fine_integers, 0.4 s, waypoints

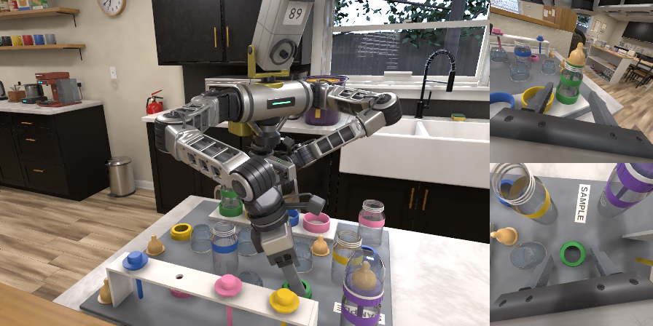R 593 -334 55, 21 31 -93, 83 -55 1, 70. L 247 -205 94, 5 -98 -17, -100 -5 0, 68. Base. Camera 969 -669 450, -81 49 -33, 52 85 -2
59296,-33376,5487,-25728,-13826,-5064,7046,24685,-20547,9442,13752,-13098,11514,6757,0,0,0

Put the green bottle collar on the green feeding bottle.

59366,-33362,2593,-25726,-13822,-5066,7046,24683,-20537,9453,13769,-13123,11505,6757,0,0,1
